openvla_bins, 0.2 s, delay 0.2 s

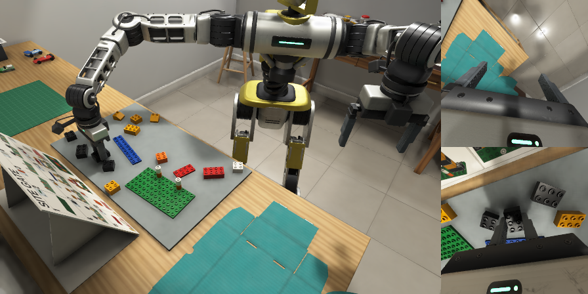R -387 19 906, -3 75 66, -72 -48 50, 30. L 321 -9 595, -3 75 66, 99 11 -7, 110. Base. Camera 661, 3 -75 -66

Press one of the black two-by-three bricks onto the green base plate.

156 122 99 129 95 99 1 128 128 128 128 128 128 255 128 128 128
